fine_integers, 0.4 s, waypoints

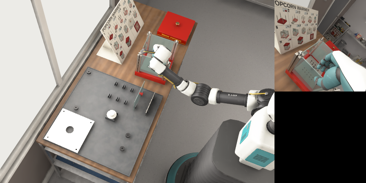R 644 -338 241, 7 -5 -100, 31 -95 7, 22, tips 15 28 125, 21 65 125, 4 65 125, -12 65 121, -28 67 109. Base. Camera 440 706 1583, 13 -50 -86, -92 -38 8
64357,-33804,24128,30444,4858,1009,2173,1456,2840,12455,2082,6511,12509,361,6515,12489,-1239,6535,12146,-2756,6741,10929,0,0,0

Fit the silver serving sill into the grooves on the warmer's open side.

64597,-29048,24529,29569,11535,-279,2245,1459,2797,12454,2095,6538,12582,363,6549,12489,-1237,6568,12145,-2756,6778,10929,9,3,3
